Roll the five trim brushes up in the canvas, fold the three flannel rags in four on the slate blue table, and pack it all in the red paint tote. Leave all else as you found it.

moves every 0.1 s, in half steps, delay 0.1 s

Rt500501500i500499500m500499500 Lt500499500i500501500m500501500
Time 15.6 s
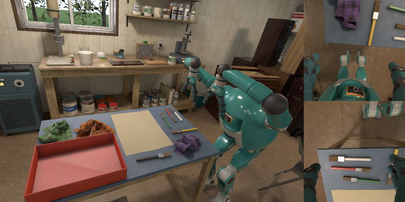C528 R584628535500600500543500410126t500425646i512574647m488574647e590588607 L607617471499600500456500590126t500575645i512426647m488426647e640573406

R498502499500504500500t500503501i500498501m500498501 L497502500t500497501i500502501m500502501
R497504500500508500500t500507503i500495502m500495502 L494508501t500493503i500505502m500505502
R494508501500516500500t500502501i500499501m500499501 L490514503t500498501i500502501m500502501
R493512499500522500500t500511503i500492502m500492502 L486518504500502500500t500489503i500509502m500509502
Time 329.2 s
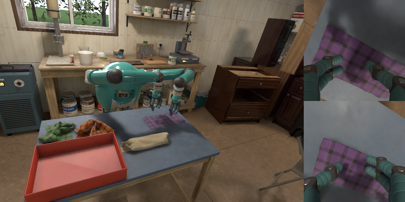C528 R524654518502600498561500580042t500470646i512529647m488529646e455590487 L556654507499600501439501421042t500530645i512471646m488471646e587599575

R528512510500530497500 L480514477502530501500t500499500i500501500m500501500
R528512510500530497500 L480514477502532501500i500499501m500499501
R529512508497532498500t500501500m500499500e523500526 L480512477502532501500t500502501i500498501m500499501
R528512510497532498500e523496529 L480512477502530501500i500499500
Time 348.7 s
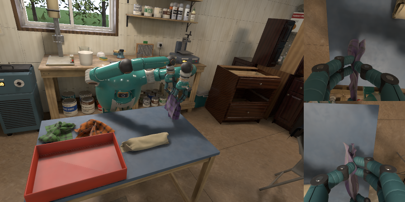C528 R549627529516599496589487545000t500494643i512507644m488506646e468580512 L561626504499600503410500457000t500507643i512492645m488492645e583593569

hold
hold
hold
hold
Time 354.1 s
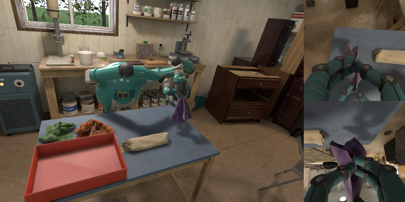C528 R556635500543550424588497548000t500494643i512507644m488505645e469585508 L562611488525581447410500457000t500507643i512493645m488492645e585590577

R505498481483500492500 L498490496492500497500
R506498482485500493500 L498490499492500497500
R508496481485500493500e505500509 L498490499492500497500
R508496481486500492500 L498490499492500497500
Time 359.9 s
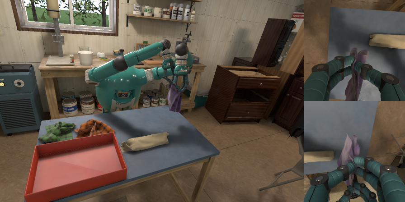C528 R543597509531593478586483548000t500494643i512507644m488506646e461574504 L556598486512597477410500457000t500508643i512492645m488492645e574580558

Lt500515503i500486502m500486502
Lt500507501i500493501m500493501
R501500498 Lt500502500i500498500m500498500
hold
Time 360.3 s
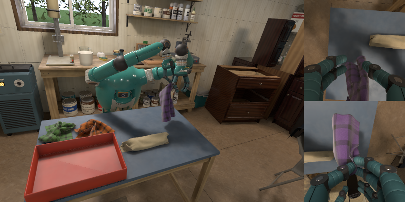C528 R543597510531592478586483548000t500494643i512507644m488506646e461574504 L556599486512596476410501457030t500524646i512477647m488477647e574580558

hold
hold
hold
hold
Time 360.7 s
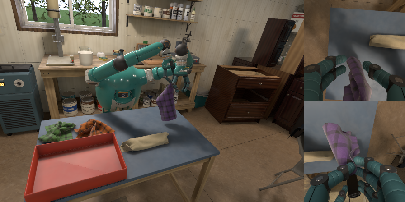C528 R544597510531592477586483548000t500494643i512507644m488506646e461574504 L556599486512596476410501457030t500524646i512477646m488477646e574580558

hold
R496498499501504498500 L504496498t500501500i500499500m500499500
R491496495503508500500 L510488497497500500500t500504500i500496500m500496500
R483492492503510500500 L517482498496500499500
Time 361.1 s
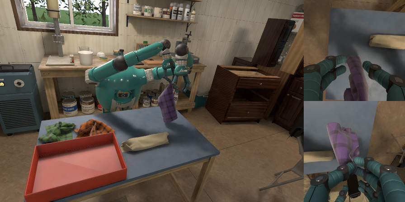C528 R543597510531592477586483547000t500494643i512507644m488506646e460574504 L556598485512596476410501457031t500524646i512477646m488477647e574580558

R480488489501514498500 L521476499494500498500t500504500i500496500m500496500
R477488490501516498500 L522474497494500498500t500504500i500496500m500496500
R479488491502514497500e482486491 L524474499494500498500t500504500i500496500m500496500
R480488489504514498500 L523478506495500496500t500505500i500495500m500495500
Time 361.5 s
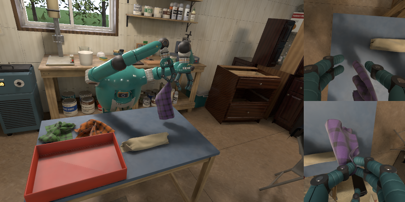C528 R539595508529592476591481537000t500494643i512507644m488506646e457572501 L561593485513595472410500457042t500530646i512471647m488471647e574579559

R479488488503514500500 L520482513494498498500
R479490488501512498500 L513490516492492507500t500504500i500496500m500496500e512498527
R480490489501512498500 L509496515490484515500t500504500i500496500m500496500
R480490487503512500500 L506500515491480518500i500496500
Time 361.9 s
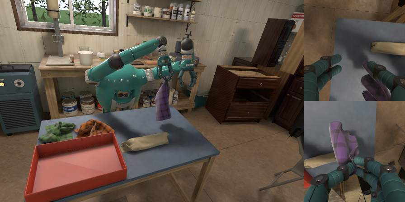C528 R534592505528592475594479528000t500494643i512507644m488506646e454570499 L565590487512594468412495454051t500535646i512467647m488467647e576579564

R480490487504512498500 L506502515491480521500t500503500i500496500m500496500
R483492489505512497500 L506502518491478521500t500503500
R486494489509512495500 L504504521491478521500t500504500i500496500m500496500
R487494490509512495500 L504504524491480521500
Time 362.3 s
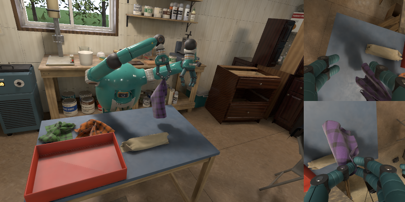C528 R531590502528593475595477520000t500494643i512507644m488506646e451570497 L565590490504593463420481443058t500538646i512463647m488463647e578581569

R487494487508512493500 L505506527491480521500t500503500i500496500m500496500
R487494487508512493500 L506506525490480523500
R486494486511512493500 L504504524490478523500t500503500i500497500m500497500
R484492485511514493500 L503504525491478521500
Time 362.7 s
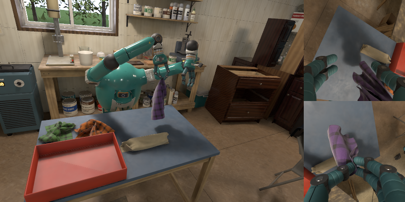C528 R528589500530593478595471509000t500494643i512507644m488506646e448571493 L566591495496590456434464433065t500541646i512459647m488459647e582584578

R482492484509512495500 L503506525491480521500t500504500i500497500m500497500
R482492484508512493500 L503508525491480521500m500497500
R484494485508512493500 L500510526491480521500t500504500i500496500m500496500
R482494484511512493500 L499508524489480520500
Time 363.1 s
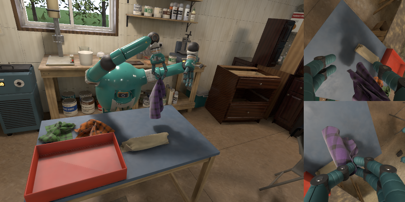C528 R524587497533593482594466498000t500494643i512507644m488506646e444571489 L566592501489585448453450427071t500545646i512457647m488457647e585588588

R482494484511512493500 L498508522491480521500t500503500i500496500m500496500
R482492484508514493500 L495510519491480521500
R484494485508512493500 L492512517491480521500t500502500
R486494486509512495500 L493512515499484524500
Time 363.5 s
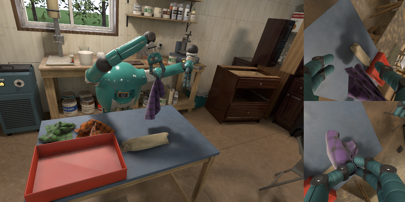C528 R520586493537592486591461485000t500494643i512507644m488506646e438573484 L565595506485578439475438426079t500548646i512453647m488452647e585592602

R487494487509512495500 L493512512506488528500i500499500m500499500
R487496487511512493500 L491512508508490529500t500501500
R487496487511512493500 L489512507508490529500t500501500i500499500m500499500
R486496486509512495500 L489512507509490527500i500499500
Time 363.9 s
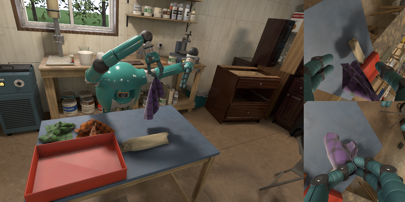C528 R518585490539591489588459476000t500494643i512507644m488506646e436574482 L563597508476576439493437423081t500549646i512452647m488452647e585593604

R486496486511512496500 L488514506509492527500t500501500m500499500
R486496486511512499500 L486516504508492529500i500499500m500499500
R487498484511512499500 L486514504508490529500t500501500i500498500
R487498487511510499500e485500493 L485514506509490527500m500499500
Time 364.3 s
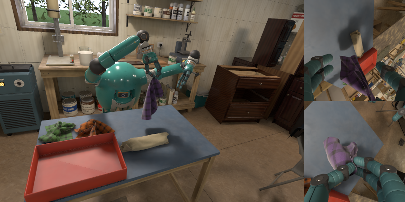C528 R514584487541591493584459463000t500494643i512507644m488506646e432575479 L560600509463572442514443419082t500550646i512451647m488451647e585594608

R486498486514510498500e483500492 L482518504509492527500t500501500m500498500
R486498486514512498500 L482518504508492529500t500501500
R487500484511512499500 L482518504508490529500t500501500i500499500
R487500487511510499500 L482518506508490529500t500501500
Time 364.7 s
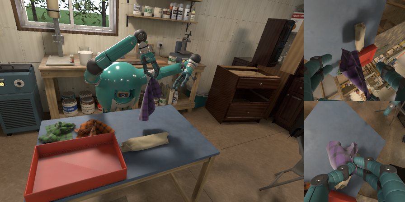C528 R512584484542591498580462454000t500494643i512507644m488505646e429576478 L556603510453568443529451418084t500551646i512450647m488450647e584595610

R487500487513510500500 L482516506508490529500t500501500i500499500m500499500
R487500487513510500500 L482516504509492527500
R487500487512512497500 L482518504509492527500t500501500i500499500
R487500487512512497500 L481520505508490529500
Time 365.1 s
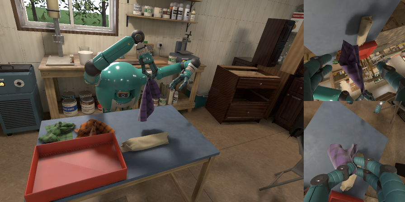C528 R509584482542591503576466444000t500494643i512507644m488505646e427577476 L552606511443560443544464418086t500552646i512449647m488449647e584596614

R489500489513510500500 L481518505508490529500t500501500i500499500m500499500e496510518
R490500490513510500500 L482518506509492527500i500499500e499512514
R489500489513512500500 L482516504509492527500t500501500m500499500
R487500487512512497500 L482516504508490529500i500499500m500499500
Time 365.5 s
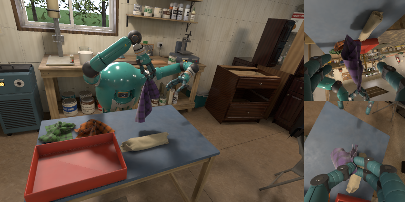C528 R507584479544590508571472435000t500494643i512507644m488505646e424579474 L548610512435550442556480420087t500553646i512448647m488448647e583597617

R487500487512510497500 L482518506509490527500
R491500493510508500500 L486516504505492522500
R495500493507506501500 L490510503503496515500
R498500496 L494506501504498508500
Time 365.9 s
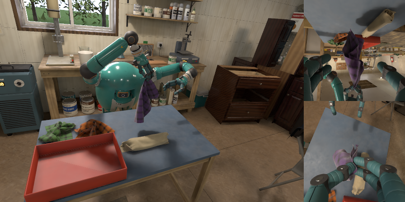C528 R504584477545588513565477427000t500494643i512507644m488505646e421580473 L544614513430539440564497424089t500553646i512448647m488448647e582598621

L497502500
L500500500500500500500
L500500500
L500500500
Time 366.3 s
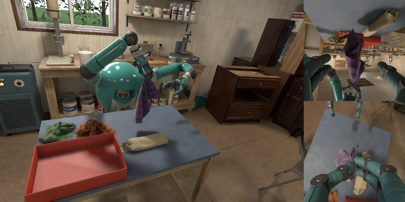C528 R504584476545588513564478426000t500494643i512507644m488505646e421580472 L543614513429538440565500424089t500553646i512448647m488448647e581598621

hold
hold
hold
hold
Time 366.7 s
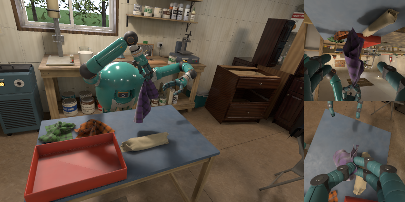C528 R504584476545588513564478426000t500494643i512507644m488505646e421580472 L543614513429538440565500424089t500553646i512448647m488448647e581598621

hold
hold
hold
hold
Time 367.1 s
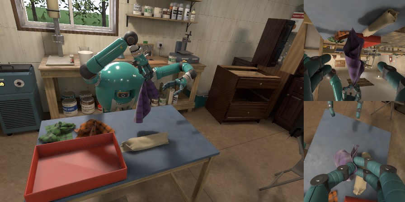C528 R504584476545588513564478426000t500494643i512507644m488505646e421580472 L543614513429538440565500424089t500553646i512448647m488448647e581598621

hold
hold
hold
hold
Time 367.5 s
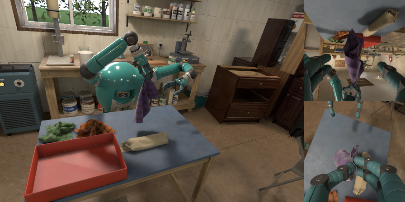C528 R504584476545588513564478426000t500494643i512507644m488505646e421580472 L543614513429538440565500424089t500553646i512448647m488448647e581598621

hold
hold
hold
hold
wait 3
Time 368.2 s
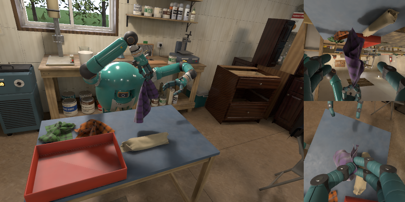C528 R504584476545588513564478426000t500494643i512507644m488505646e421580472 L543614513429538440565500424089t500553646i512448647m488448647e581598621

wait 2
L495496493501502498500
L490492484501506498500t500499500
L484488475501508496500t500495500i500503500m500503500
L481486470502510494500t500497500
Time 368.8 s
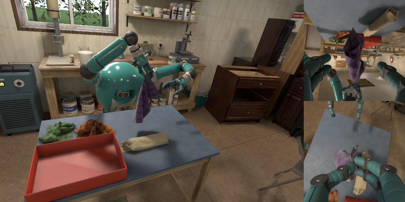C528 R504584477545588513564478426000t500494643i512507644m488505646e421580472 L542613511429539442563500423088t500553646i512448647m488448647e582598619

L480484467505512494500t500495500i500504500m500504500
L480484467505512494500t500489500i500509500m500509500
L479484465504512495500t500501500i500501500m500501500
L479484465502512494500t500495500i500507500m500507500
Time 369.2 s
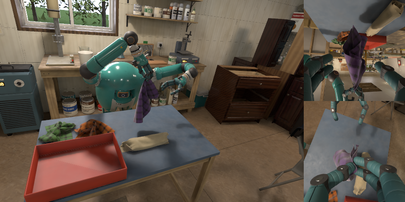C528 R504584476545588513564478426000t500494643i512507644m488505646e421580472 L538610504426544449556499417077t500546646i512453647m488453647e586596607

L478484467503512492500t500503500i500499500m500499500
L478484467503512492500t500499500i500504500m500504500
L480484467504510495500t500492499i500508499m500508499
L480484467504512495500t500499500i500502500m500502500
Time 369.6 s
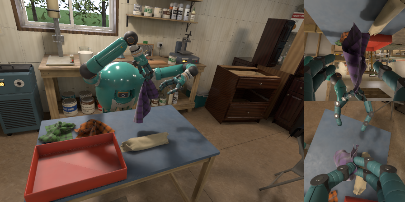C528 R504584476545588513564478426000t500494643i512507644m488505646e421580472 L534607497424549457548499412073t500546646i512456647m488456647e587594594

L478486467503514492500t500491499i500507500m500507500
L475490467505514491500t500502500i500497500m500497500
L472498470504508495500
L469506475
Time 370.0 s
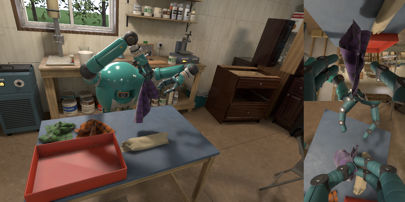C528 R504584476545588513564478426000t500494643i512507644m488505646e421580472 L529604490423554467539499408060t500539645i512462647m488462647e586592580

L469514481500500500500
L467518484
L467522487
L469522488
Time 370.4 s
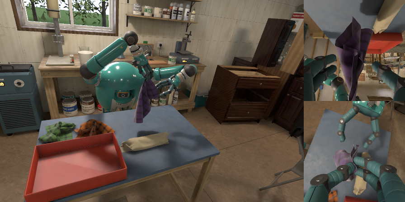C528 R504584477545588513564478426000t500494643i512507644m488505646e421580472 L522606486423555468538500408068t500543646i512458646m488458646e585592574

L475518490
L482514494
L491508495
hold
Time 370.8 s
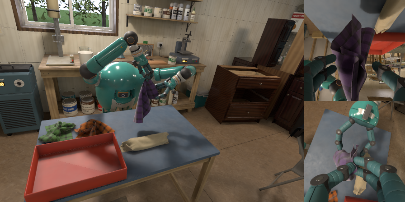C528 R504584476545588513564478426000t500494643i512507644m488505646e421580472 L517610483423555468538500408068t500543646i512458646m488458646e584593571

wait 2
Lt500497500i500502500m500502500
Lt500491499i500507500m500507500
Lt500496500i500503500m500503500
Lt500501500
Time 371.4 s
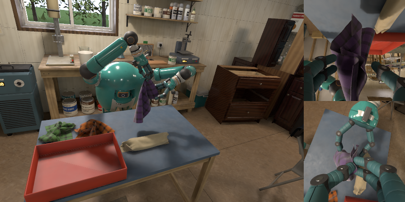C528 R504584476545588513564478426000t500494643i512507644m488505646e421580472 L517611483423555468538500408059t500538645i512461646m488461646e584593571

Lt500501500i500501500m500501500
L501498498
Lt500498500
Lt500490499i500507499m500507499
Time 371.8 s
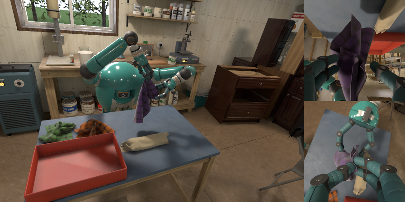C528 R504584476545588513564478426000t500494643i512507644m488505646e421580472 L517610483423555468538500408059t500538645i512462646m488462646e584593571

Lt500498500i500502500m500502500
Lt500489498i500509499m500509499
L501500498t500500501i500502501m500502501
Lt500495500i500504500m500504500
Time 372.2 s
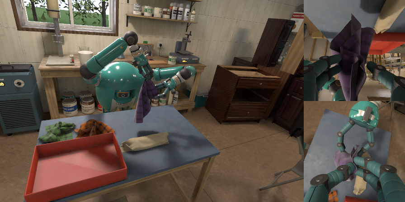C528 R504584476545588513564478426000t500494643i512507644m488505646e421580472 L517610483423555468538500408045t500530644i512468646m488468646e584593571

Lt500500501i500502501m500502501
L500500497t500494499i500504499m500504499
Lt500498500i500502500m500503500
L501500498t500496499i500504499m500504499
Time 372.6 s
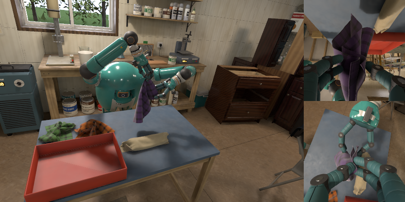C528 R504584476545588513564478426000t500494643i512507644m488505646e421580472 L517610482423555468538500408038t500527645i512472646m488472646e584593570

Lt500489497i500509498m500509498
Lt500499500i500501500m500501500
Lt500493499i500505500m500506500
Lt500486496i500511498m500511498
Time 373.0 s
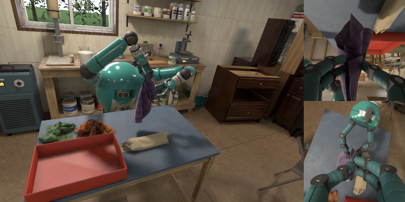C528 R504584476545588513564478426000t500494643i512507644m488505646e421580472 L517610482423555468538500408028t500521644i512476645m488477645e584593570

Lt500482493i500515496m500515496
L501500498t500485494i500514496m500514496
Lt500493498i500508498m500508498
Rt500516491 Lt500499502i500502501m500503501
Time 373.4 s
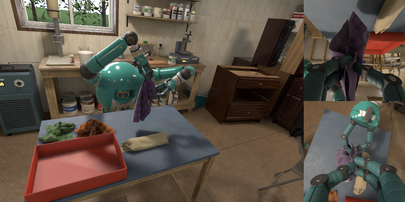C528 R504584476545588513564478426000t500494643i512507644m488505646e421580472 L517610482423555468538500408000t500505638i512490642m488490643e584593570

L498500499i500502501m500503500
L500500497t500498501i500503500m500504499
Lt500499501i500502500m500503500
Lt500502502i500500501m500501501
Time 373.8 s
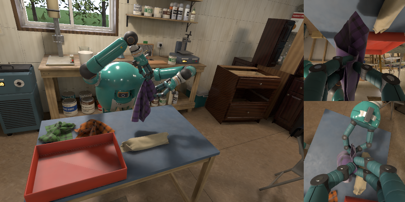C528 R504584476545588513564478426000t500494643i512507644m488505646e421580472 L517610482423555468538500408000t500506641i512490644m488490644e584593570

Lt500501501m500502500
Lt500500501i500501500
Lt500497500i500503499m500503499
L501498498t500491496i500508497m500508497
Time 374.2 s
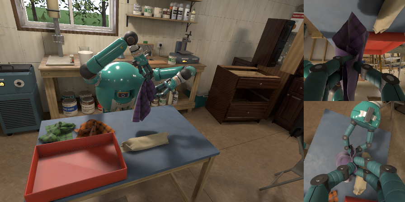C528 R504584476545588513564478426000t500494643i512507644m488505646e421580472 L517610482423555468538500408000t500506643i512490645m488490645e584593570

Lt500486493i500512495m500513495
Lt500485492i500513495m500514494
Lt500485492m500514494
Lt500485492i500513495m500514494
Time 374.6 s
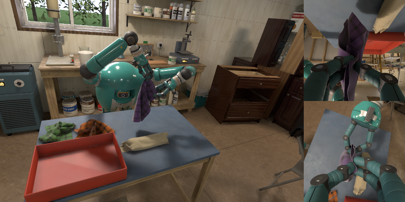C528 R504584476545588513564478426000t500494643i512507644m488505646e421580472 L517610482423555468538500408000t500505642i512492645m488492645e584593569

Lt500484491i500513494
hold
Lm500514493
hold
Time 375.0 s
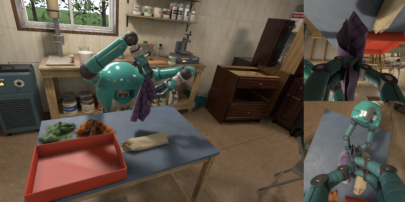C528 R504584476545588513564478426000t500494643i512507644m488505646e421580472 L517610482423555468538500408000t500505642i512492645m488492645e584593569

hold
hold
hold
hold
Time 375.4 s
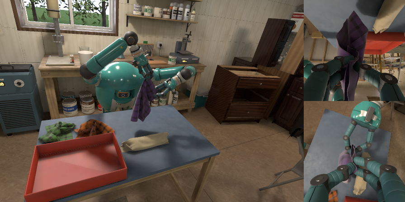C528 R504584476545588513564478426000t500494643i512507644m488505646e421580472 L517610482423555468538500408000t500505642i512492645m488492645e584593569

hold
hold
hold
hold
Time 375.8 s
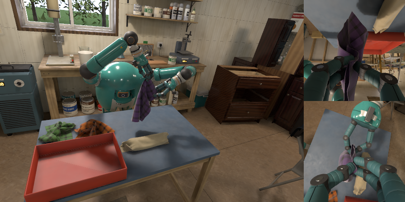C528 R504584476545588513564478426000t500494643i512507644m488505646e421580472 L517610482423555468538500408000t500505642i512492645m488492645e584593569

hold
hold
hold
hold
hold
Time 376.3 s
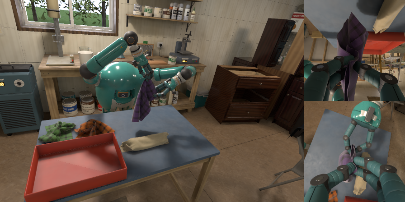C528 R504584476545588513564478426000t500494643i512507644m488505646e421580472 L517610482423555468538500408000t500505642i512492645m488492645e584593569

hold
hold
hold
hold
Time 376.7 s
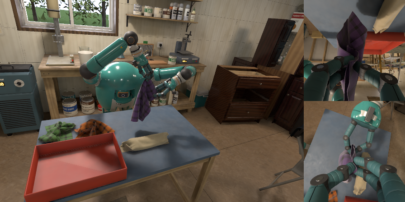C528 R504584476545588513564478426000t500494643i512507644m488505646e421580472 L517610482423555468538500408000t500505642i512492645m488492645e584593569

hold
hold
hold
hold
R501500506501502498500 L503498505500500497500
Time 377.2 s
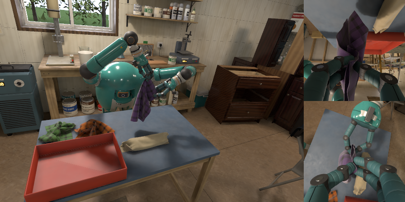C528 R504584476545588513564478426000t500494643i512507644m488505646e421580472 L517610482423555468538500408000t500505642i512492645m488492645e584593569

R501502511504502495500 L509496512499500494500
R504504518505502494500 L512492520500498490500
R507504523506504492500 L516490525503498487500
R507504526506504492500 L516490528501498486500
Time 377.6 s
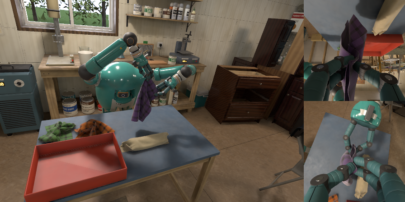C528 R505584479549586515562478425000t500494643i512507644m488505646e420582471 L519609485426559467539498408000t500505642i512492645m488492645e584592572

R507506526505504491500 L518490529501498486500
R507506526506504489500 L518488529501496486500
R507504526507504491500 L516488528501496486500
R507504526506504492500 L516490528501498486500
